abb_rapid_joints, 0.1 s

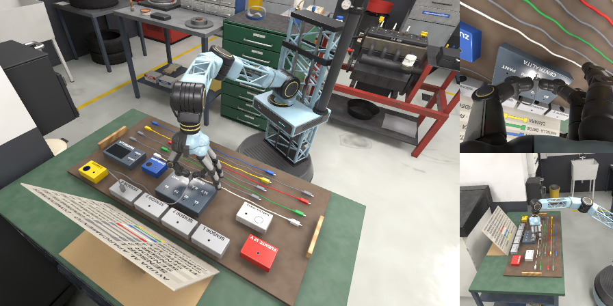R joints 5 64 84 57 -66 90 -87, 846 374 70, 11 12 -99, -77 64 0, 7, tips 0 -17 158, 30 95 176, 0 13 160, -30 94 177. Torso joints 242. Base. Camera 1078 890 704, -44 -58 -68, -83 56 5
MoveAbsJ [4.9,63.9,84.5,56.7,-65.6,90.4,-87.4], vmax, fine, tool0;
g_MoveTo 7.0;
Set_thumb [0.0,-17.0,157.8];
Set_index [30.3,94.8,176.1];
Set_middle [0.0,13.2,159.9];
Set_ring [-30.3,94.4,176.6];
Set_torso [241.8];
Set_base [0.0,0.0,0.0];

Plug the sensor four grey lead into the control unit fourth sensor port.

MoveAbsJ [5.2,63.2,83.6,57.8,-63.7,88.2,-69.2], vmax, fine, tool0;
g_MoveTo 0.0;
Set_thumb [0.0,-11.0,154.8];
Set_index [30.3,95.7,176.0];
Set_middle [0.0,1.3,153.5];
Set_ring [-30.3,94.3,176.7];
